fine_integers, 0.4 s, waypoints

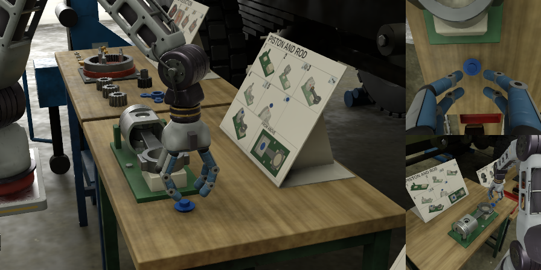R 666 -347 56, 0 0 -100, 100 0 0, 36, tips 18 -26 147, 18 26 146, -18 26 146, -18 -26 147. Camera 375 -1380 572, 28 89 -35, 95 -31 -2
66603,-34704,5581,22200,22175,23,3600,1807,-2612,14667,1842,2589,14647,-1842,2639,14647,-1842,-2621,14660

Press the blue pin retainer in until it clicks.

66403,-34701,2041,22155,22274,19,3610,1809,-2596,14647,1842,2664,14669,-1842,2680,14669,-1842,-2661,14682
